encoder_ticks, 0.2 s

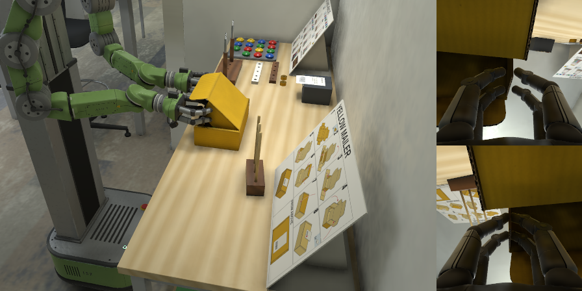R joints -31 -30 17 103 -75 -41 13, 516 -109 971, 100 -8 -5, 9 99 8, 0, tips 19 -5 146, 18 7 146, -18 6 146, -18 -6 146. L joints -36 -35 23 100 -75 -47 16, 498 94 971, 100 7 -6, -8 99 -9, 13, tips 19 15 146, 18 -14 146, -18 -15 146, -18 13 146. Torso joints 756. Base. Camera 738 -1127 1583, -15 80 -58, 98 19 2
1701,1702,2241,3215,1189,1582,2192,0,19,-5,146,18,7,146,-18,6,146,-18,-6,146,1638,1648,2309,3189,1197,1515,2232,13,19,15,146,18,-14,146,-18,-15,146,-18,13,146,756,0,0,2048

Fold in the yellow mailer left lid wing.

1702,1704,2240,3213,1188,1583,2193,0,19,25,125,18,-34,114,-18,-31,117,-19,27,125,1582,1613,2299,3223,1206,1423,2288,46,19,34,146,18,-32,147,-18,-33,147,-18,31,147,756,0,0,2048
